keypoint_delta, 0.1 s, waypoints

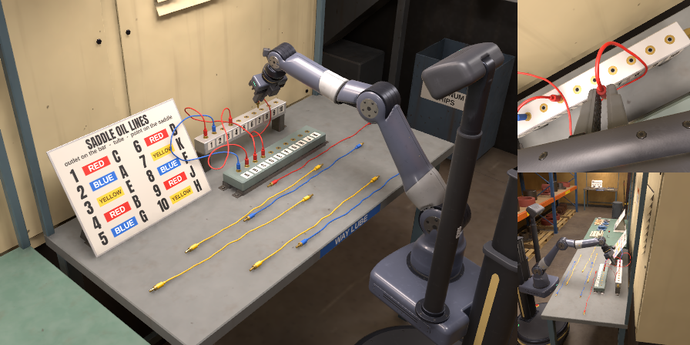R -2 880 1821, -32 83 46, 82 0 57, 10. Base. Camera 1937, 0 54 84, 100 0 0

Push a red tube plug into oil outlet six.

R473532498497477533480477520 B500501500
